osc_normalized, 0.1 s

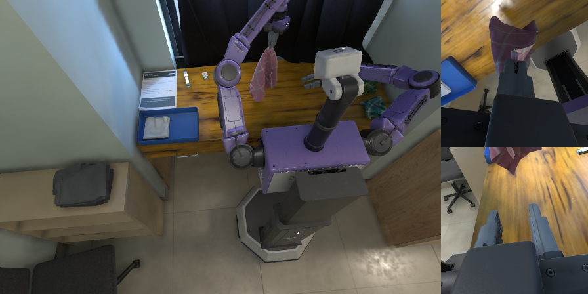R 499 -135 193, -3 96 -27, 100 3 -1, 36. L 524 60 439, 0 0 -100, -69 -73 0, 2. Base. Camera -342 318 1179, 47 0 -88, -8 -100 -4

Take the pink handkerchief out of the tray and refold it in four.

[-0.012, 0.010, 0.002, 0.000, 0.000, 0.000, 0.24, 0.000, 0.000, 0.000, 0.000, 0.000, -0.104, 0.99, 0.000, 0.000, 0.000]
